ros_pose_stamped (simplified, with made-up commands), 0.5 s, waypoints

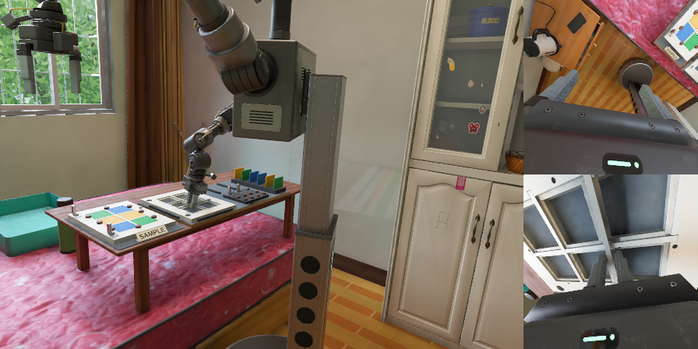R 465 -217 818, 24 -8 -97, -90 36 -25, 18. L 421 507 1311, 0 0 -100, 0 -100 0, 110. Base. Camera -243 1154 1337, 27 -93 -24, -96 -29 5
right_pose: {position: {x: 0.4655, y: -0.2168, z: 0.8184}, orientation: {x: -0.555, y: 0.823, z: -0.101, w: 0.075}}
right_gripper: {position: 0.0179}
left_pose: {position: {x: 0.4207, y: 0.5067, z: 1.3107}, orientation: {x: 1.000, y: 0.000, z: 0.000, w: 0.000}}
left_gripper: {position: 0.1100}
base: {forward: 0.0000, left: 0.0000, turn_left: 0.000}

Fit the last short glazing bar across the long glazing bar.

right_pose: {position: {x: 0.4623, y: -0.2158, z: 0.8109}, orientation: {x: -0.554, y: 0.832, z: -0.016, w: 0.020}}
right_gripper: {position: 0.0000}
left_pose: {position: {x: 0.4204, y: 0.5065, z: 1.3110}, orientation: {x: 1.000, y: 0.000, z: 0.000, w: 0.000}}
